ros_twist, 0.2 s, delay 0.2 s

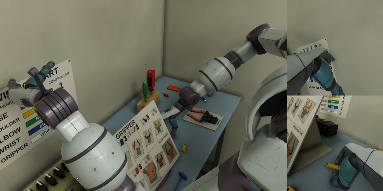R 526 -224 -1, -13 32 -94, 90 45 2, 12, tips 25 35 133, 26 80 135, 9 54 92. L 780 247 496, 64 -77 9, -72 -55 43, 119, tips 21 14 152, 30 -130 154, 6 -130 154. Base. Camera 83 677 868, 45 -72 -52, -85 -53 0

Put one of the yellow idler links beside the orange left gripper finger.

right_twist: {linear: {x: 0.000, y: 0.003, z: 0.000}, angular: {x: 0.00, y: 0.00, z: 0.00}}
right_gripper: {position: 0.004}
right_thumb: {thumb_x: 0.001, thumb_y: 0.007, thumb_z: 0.000}
right_index: {index_x: -0.003, index_y: -0.015, index_z: 0.000}
right_middle: {middle_x: 0.000, middle_y: 0.000, middle_z: 0.000}
left_twist: {linear: {x: 0.000, y: 0.000, z: 0.000}, angular: {x: 0.00, y: 0.00, z: 0.00}}
left_gripper: {position: 0.119}
left_thumb: {thumb_x: 0.000, thumb_y: 0.000, thumb_z: 0.000}
left_index: {index_x: 0.000, index_y: 0.000, index_z: 0.000}
left_middle: {middle_x: 0.000, middle_y: 0.000, middle_z: 0.000}
cmd_vel: {linear: {x: 0.000, y: 0.000}, angular: {z: 0.00}}
